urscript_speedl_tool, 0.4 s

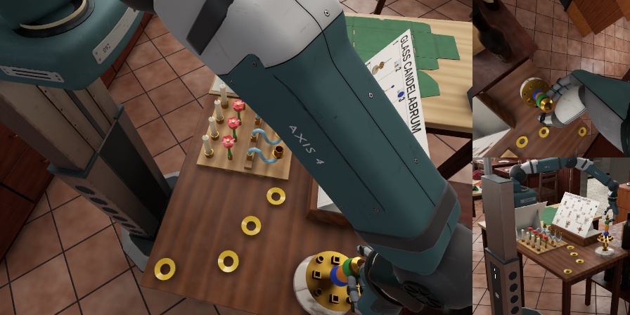R 187 504 83, 5 80 60, -8 60 -79, 41, tips 15 19 124, 22 75 125, 4 75 125. Base. Camera 799, -4 86 52, 100 5 0

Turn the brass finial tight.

speedl(in_tool([0.009, -0.001, 0.001, 0.00, -1.24, -1.66]), a=5)
rq_move(145)
set_thumb([0.000, 0.000, 0.000])
set_index([0.000, 0.000, 0.000])
set_middle([0.000, 0.000, 0.000])
set_base([0.000, 0.000, 0.000])
